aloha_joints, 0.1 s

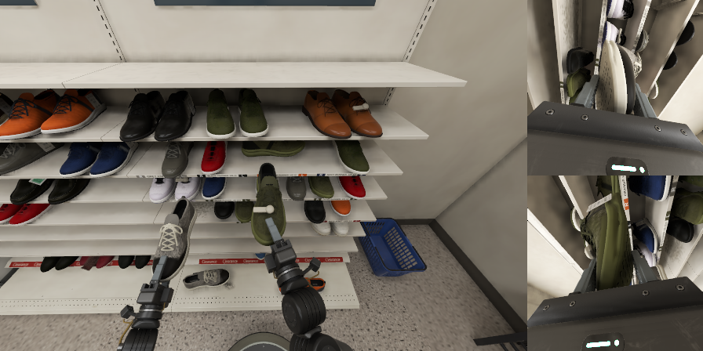R joints 2 12 -71 130 57 -20 -111, 421 -17 1058, 94 34 4, 4 1 -100, 55. L joints -16 41 -56 106 67 9 -62, 384 333 898, 100 1 8, -8 0 100, 53. Torso joints 827. Base. Head 0 42. Camera 135 1 1530, 74 0 -67, 0 -100 0
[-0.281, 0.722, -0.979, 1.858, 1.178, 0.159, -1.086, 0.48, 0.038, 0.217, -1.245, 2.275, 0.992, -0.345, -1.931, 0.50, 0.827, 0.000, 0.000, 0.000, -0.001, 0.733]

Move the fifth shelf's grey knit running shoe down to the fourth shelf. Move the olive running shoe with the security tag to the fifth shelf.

[-0.315, 0.830, -0.922, 1.793, 1.196, 0.182, -0.910, 0.40, 0.045, 0.058, -1.283, 2.145, 0.995, -0.302, -1.973, 0.41, 0.826, 0.000, 0.000, 0.000, 0.000, 0.733]
